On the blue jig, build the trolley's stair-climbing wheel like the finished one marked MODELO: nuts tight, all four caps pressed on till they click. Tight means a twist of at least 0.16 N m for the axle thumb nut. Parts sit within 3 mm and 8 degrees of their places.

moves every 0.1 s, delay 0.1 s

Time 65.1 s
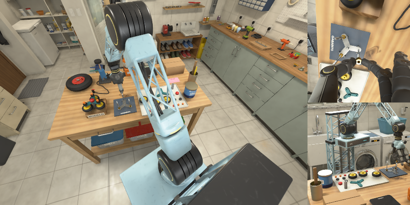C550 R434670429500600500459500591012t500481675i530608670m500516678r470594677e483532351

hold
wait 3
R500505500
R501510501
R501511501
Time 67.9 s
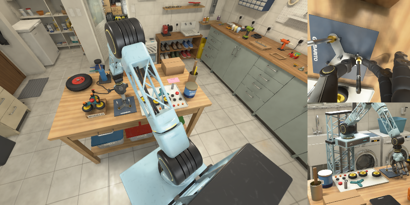C550 R434698429500600500459500591015t500480676i530608670m500518678r470594677e476544362

Rt500495500i500501499m500505500r500502499
Rt500489500i500508494m500509500r500516491
Rt500486500i500511492m500510500r500523487
Rt500487500i500510492r500522486
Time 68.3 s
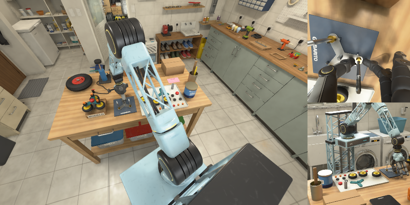C550 R434698429500600500459500591027t500474676i530609670m500524678r470603672e476544362

Rt500490500i500506495r500514489
Rt500498500i500507494r500506495
Rt500503500i500508493
Ri500507494r500505496
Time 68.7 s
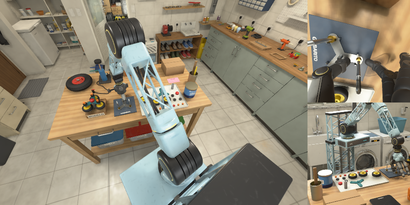C550 R434698429500600500459500591042t500464676i530619661m500529679r470619662e476544362

R500493500t500504500r500504496
R500481500t500503500r500503497
R500467500r500504497
R500455500
